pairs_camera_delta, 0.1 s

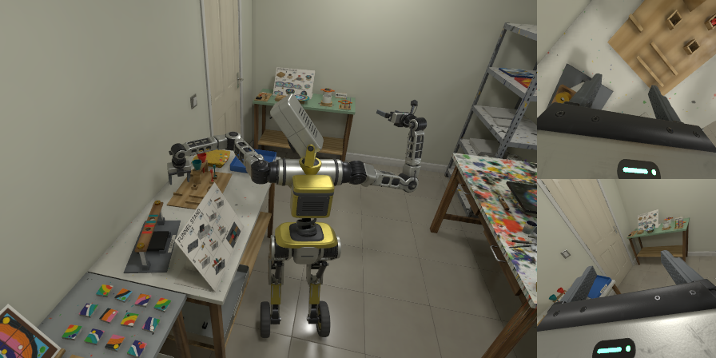R 624 -348 1651, -36 -44 82, 93 -5 37, 110. L -470 9 1672, -18 69 70, 91 -15 38, 80. Base. Camera 1929, 3 -83 -55

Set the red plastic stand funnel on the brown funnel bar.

R: position x=+0 y=+0 z=+0 | L: position x=+10 y=-30 z=+46 rotation rx=+1.8 ry=-3.6 rz=-1.8 grip=+1 | base forward=+0 left=+0 turn_left=+0.0
